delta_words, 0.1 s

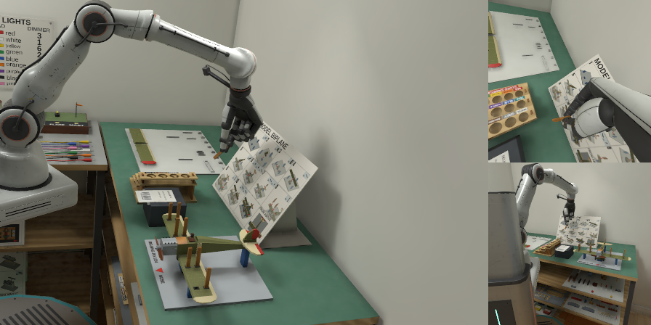R 31 574 1513, -21 95 -24, 51 32 80, 0, tips 22 57 176, 24 78 178, 9 64 89, -14 61 79, -31 59 72. Base. Camera 793, 6 38 92, 99 -16 0

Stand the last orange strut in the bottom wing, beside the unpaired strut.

R left 2 near 43 tipnear 5 cw 9 tipleft 3t501516494i502485494m500500500r500500500l501500500 B500500500
